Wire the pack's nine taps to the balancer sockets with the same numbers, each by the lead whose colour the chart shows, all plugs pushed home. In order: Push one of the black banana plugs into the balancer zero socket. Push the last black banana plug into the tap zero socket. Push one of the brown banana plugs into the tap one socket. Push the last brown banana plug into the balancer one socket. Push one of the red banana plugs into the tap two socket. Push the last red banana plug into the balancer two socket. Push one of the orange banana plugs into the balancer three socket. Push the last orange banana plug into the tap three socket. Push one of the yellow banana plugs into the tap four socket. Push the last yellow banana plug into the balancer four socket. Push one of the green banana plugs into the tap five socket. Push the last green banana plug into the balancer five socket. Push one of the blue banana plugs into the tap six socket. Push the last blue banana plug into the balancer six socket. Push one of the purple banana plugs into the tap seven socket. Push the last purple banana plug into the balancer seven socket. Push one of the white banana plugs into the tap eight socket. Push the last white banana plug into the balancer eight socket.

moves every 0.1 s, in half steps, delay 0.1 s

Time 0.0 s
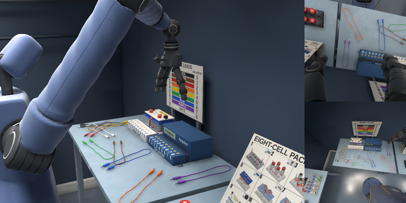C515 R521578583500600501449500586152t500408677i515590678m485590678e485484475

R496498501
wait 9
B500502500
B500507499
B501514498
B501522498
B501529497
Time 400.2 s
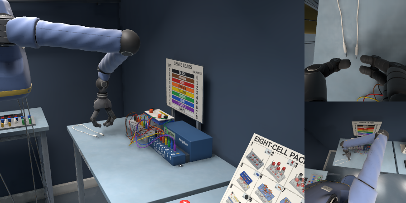C515 R423659708496600493578507562023t500477658i515522660m485522660e470528628

R488512515
R478526527
R477536530
R480542526
R488542515
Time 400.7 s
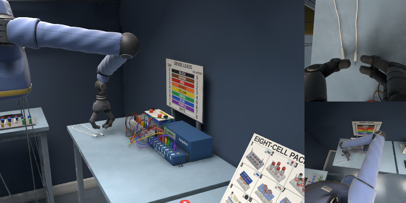C515 R420664712496600493578507562023t500477658i515522660m485522660e469532633

R494538506501498497500e494524508
R496528501e497516503
R496518499e497514499
R498508501e500508494
Re501502496
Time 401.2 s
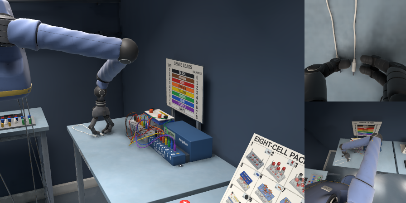C515 R419673714497600493578507563023t500477658i515522660m485522660e467539637

R498500501
Rt500500501
hold
Rt500504500i500496500m500496500
R498498501t500505500i500495500
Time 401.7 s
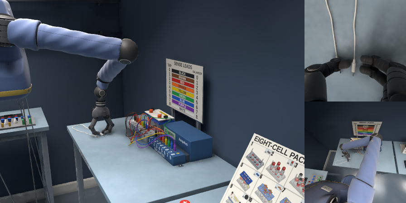C515 R419673714497600493578507563022t500477659i515522660m485522660e468539637

Ri500495500m500496500
R498498501t500503500i500495500m500495500
Rt500503500i500495500
Rt500503500i500495500m500496500
Rt500503500i500495500m500495500
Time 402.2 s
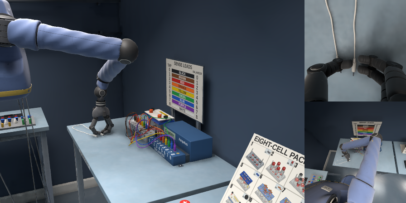C515 R419673714497600493578507563010t500482658i515515660m485516660e468539636

Rt500504500i500495500
Rt500504500i500495500m500495500
Rt500501499i500499499m500499499
Rt500503498i500497498m500497499
R498494501t500504497i500496498m500496498
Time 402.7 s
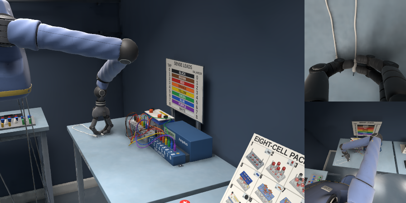C515 R419673714497600493578506563003t500485659i515510661m485512660e468539636

R501468497500494500500
R506438494501486502500t500505497
R515416484501478502500i500495498m500495498e513436472
R525410474501476502500t500506497e514426461
R541404466505480496500e514420438
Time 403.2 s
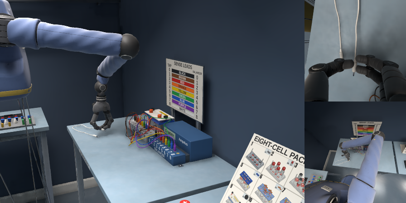C515 R421663712497600494572507569003t500485659i515509661m485512660e469531633

R552402460509488488500t500507496i500494497m500494497e514420414
R564406454521508476500e507434383
R569414450532528465500t500508495i500493496m500493496e501454360
R569428450543542461500e491478344
R567444455550550463500e483496345
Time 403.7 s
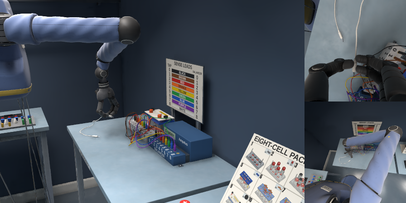C515 R438637700517598511572480566002t500485659i515509661m485512660e471511600

R562456465555552470500t500510495m500492496e470512345
R554468472557550475500t500510494i500492495m500491496e461540338
R542478476549542482500
R532484482540532488500t500511493m500490495
R522490490533524492500t500512493i500491495
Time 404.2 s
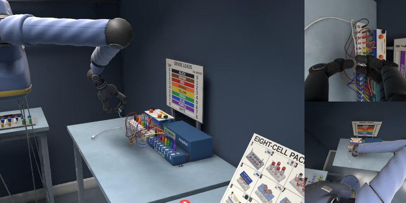C515 R453627693546581536582445519002t500486659i515509661m485512661e465516572

R520492491531522493500
R519492493531520493500t500513492i500490494m500489494
R519494493532518495500
R519492493533516497500e436556404
R519492493533514497500t500514491i500489493m500488493e443550425
